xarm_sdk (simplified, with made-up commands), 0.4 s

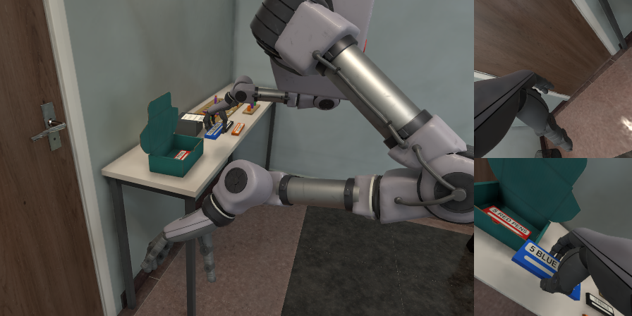R 406 -414 100, 1 -1 -100, 100 4 1, 45, tips 15 15 125, 23 75 125, 5 75 125, -13 75 121, -33 70 110. L 166 364 135, -3 33 -94, -100 -1 2, 96, tips 15 12 123, 26 -105 124, 5 -106 125, -16 -106 122, -40 -102 103. Base. Camera -56 788 624, 26 -85 -45, -95 -31 5
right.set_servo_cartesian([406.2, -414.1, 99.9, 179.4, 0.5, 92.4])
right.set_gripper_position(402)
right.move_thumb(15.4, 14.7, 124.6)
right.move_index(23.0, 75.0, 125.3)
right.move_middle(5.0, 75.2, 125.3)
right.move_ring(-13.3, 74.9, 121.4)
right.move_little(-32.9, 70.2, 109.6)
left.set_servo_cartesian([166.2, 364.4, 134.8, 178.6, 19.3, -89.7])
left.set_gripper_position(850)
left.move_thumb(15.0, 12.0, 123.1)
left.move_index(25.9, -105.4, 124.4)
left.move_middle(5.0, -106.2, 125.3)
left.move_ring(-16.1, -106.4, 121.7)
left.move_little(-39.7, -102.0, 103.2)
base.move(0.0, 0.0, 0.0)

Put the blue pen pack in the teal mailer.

right.set_servo_cartesian([450.4, -327.1, 109.5, 179.9, 0.5, 93.0])
right.set_gripper_position(270)
right.move_thumb(16.1, 27.0, 122.8)
right.move_index(22.1, 68.5, 124.3)
right.move_middle(5.0, 72.1, 124.4)
right.move_ring(-13.3, 72.6, 120.9)
right.move_little(-33.3, 69.9, 109.6)
left.set_servo_cartesian([166.5, 364.6, 134.9, 178.6, 19.3, -89.7])
base.move(0.2, 0.0, 0.0)
